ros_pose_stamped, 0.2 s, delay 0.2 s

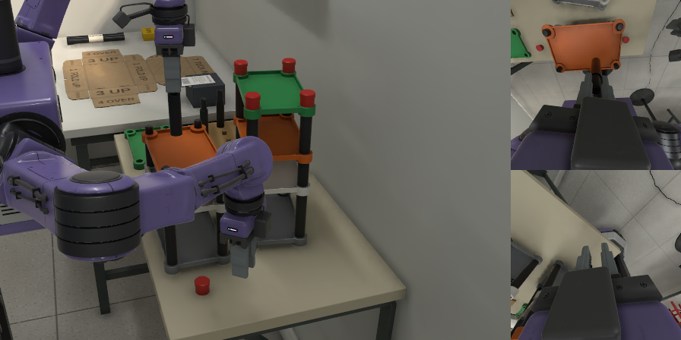R 401 -300 151, 0 0 -100, -64 -77 0, 22. L 348 -18 398, 1 0 -100, -26 -97 0, 17. Base. Camera 137 -1114 821, 29 83 -49, 95 -32 1
right_pose: {position: {x: 0.4009, y: -0.3002, z: 0.1510}, orientation: {x: 0.940, y: -0.342, z: 0.000, w: 0.001}}
right_gripper: {position: 0.0218}
left_pose: {position: {x: 0.3483, y: -0.0181, z: 0.3976}, orientation: {x: -0.991, y: 0.132, z: -0.003, w: 0.001}}
left_gripper: {position: 0.0168}
base: {forward: 0.0000, left: 0.0000, turn_left: 0.000}

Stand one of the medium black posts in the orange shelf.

right_pose: {position: {x: 0.4009, y: -0.3002, z: 0.1509}, orientation: {x: 0.940, y: -0.342, z: 0.000, w: 0.001}}
left_pose: {position: {x: 0.3101, y: -0.0839, z: 0.3832}, orientation: {x: -0.987, y: 0.159, z: -0.003, w: -0.003}}
left_gripper: {position: 0.0000}
